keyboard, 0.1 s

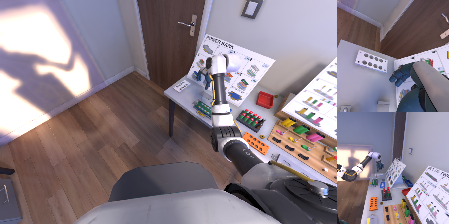R 205 504 545, 1 100 0, -37 1 93, 64, tips 15 7 124, 24 87 125, 7 87 125, -10 40 66, -21 39 59. Base. Head -6 54. Camera 637, 0 83 56, 100 0 0

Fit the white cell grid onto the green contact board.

> a1 w6 q4
